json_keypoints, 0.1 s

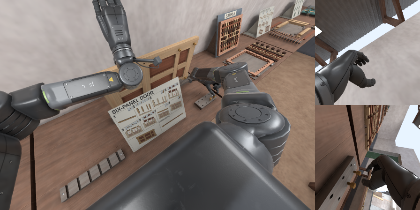R 233 -704 75, -82 -1 -58, 2 -100 0, 15, tips 15 26 124, 15 67 125, 7 44 74, -10 40 66, -21 39 60. L 494 -178 560, 98 -18 1, 2 7 -100, 60, tips 15 -9 124, 21 -84 126, 4 -84 126, -12 -84 122, -27 -87 109. Base. Head -35 55. Camera 50 -43 671, 47 -33 -82, -57 -82 0
{"right": {"points": [330.8, -702.6, 144.7, 232.6, -686.7, 75.5, 233.1, -721.5, 75.5], "thumb": [14.7, 25.9, 124.4], "index": [15.1, 67.5, 125.2], "middle": [6.7, 43.7, 74.1], "ring": [-10.1, 40.3, 65.9], "little": [-21.2, 38.8, 59.9]}, "left": {"points": [375.8, -156.9, 559.1, 494.7, -175.4, 519.9, 493.1, -181.0, 599.9], "thumb": [15.3, -8.8, 124.3], "index": [21.3, -83.8, 125.6], "middle": [3.9, -84.1, 125.6], "ring": [-12.2, -84.4, 121.6], "little": [-27.2, -86.8, 109.4]}, "base": [0.0, 0.0, 0.000], "head": [-0.609, 0.958]}

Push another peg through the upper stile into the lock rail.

{"right": {"points": [331.2, -701.8, 125.2, 233.0, -686.0, 55.8, 233.6, -720.8, 55.8], "thumb": [14.8, 25.8, 124.4], "index": [15.0, 67.7, 125.2], "middle": [6.6, 43.6, 74.1], "ring": [-10.2, 40.4, 65.9], "little": [-20.9, 38.7, 60.0]}, "left": {"points": [375.9, -157.1, 559.0, 494.9, -175.4, 519.7, 493.3, -180.9, 600.0], "thumb": [14.7, -8.2, 124.3], "index": [21.3, -84.0, 125.6], "middle": [3.9, -84.3, 125.6], "ring": [-12.1, -84.4, 121.6], "little": [-27.0, -86.4, 109.2]}}
